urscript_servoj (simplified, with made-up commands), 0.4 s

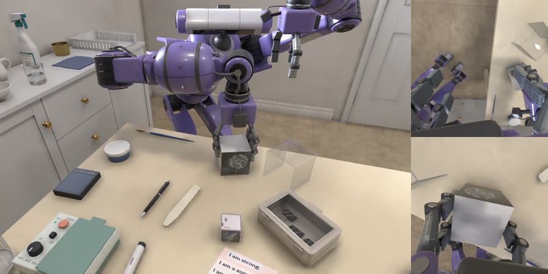R joints -40 135 99 102 105 -94 77, 596 -193 818, 1 0 -100, -39 -92 0, 82. L joints 158 59 -70 97 -59 110 -40, 536 19 1009, 0 0 -100, 87 -50 0, 124. Torso joints 150. Camera 1108 -546 1274, -74 38 -55, 46 89 0
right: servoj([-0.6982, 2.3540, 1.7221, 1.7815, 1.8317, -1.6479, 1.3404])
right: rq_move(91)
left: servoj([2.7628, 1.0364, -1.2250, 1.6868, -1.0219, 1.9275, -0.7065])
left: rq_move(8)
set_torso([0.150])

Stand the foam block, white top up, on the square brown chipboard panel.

right: servoj([-0.6989, 2.3533, 1.7212, 1.7834, 1.8309, -1.6460, 1.3412])
right: rq_move(49)
